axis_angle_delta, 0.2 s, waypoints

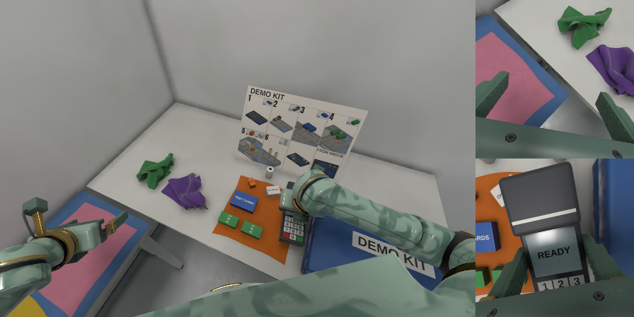R 303 -228 114, 22 -12 -97, -45 -89 1, 66. L 354 298 178, 67 1 -74, -1 -100 -2, 110. Base. Head -12 52. Camera 115 -15 649, 61 -12 -78, -20 -98 0

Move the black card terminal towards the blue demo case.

right position: -0.8 1.2 -3.0; rotation: 0.27 -0.28 0.92 0.5; gripper: 5.9
left position: 0.0 0.0 0.1; rotation: -0.17 -0.98 -0.05 0.5
base: 0.0 0.0 0.0
head: 0.4 0.0
